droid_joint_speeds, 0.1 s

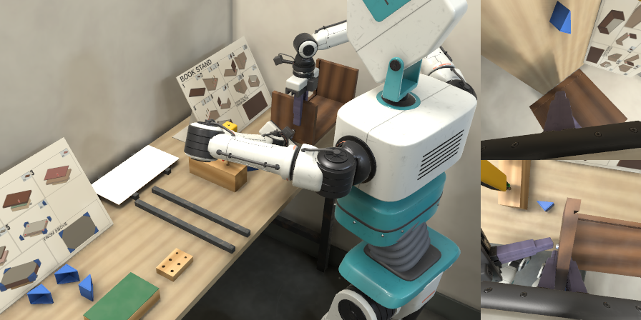R joints 116 25 -116 93 113 -75 45, 477 -112 1003, 0 0 -100, 25 -97 0, 16. L joints 93 31 -122 115 -10 -25 -113, 482 -72 955, 47 -76 -44, 83 22 51, 0. Torso joints 388. Base. Camera -538 1021 1947, 61 -53 -59, -65 -76 0

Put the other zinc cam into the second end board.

[0.00, -0.01, 0.00, 0.00, 0.00, 0.00, 0.01, 1.00, -0.02, -0.09, 0.02, -0.07, 0.03, -0.02, 0.01, 1.00, 0.000, 0.000, 0.000, 0.00]
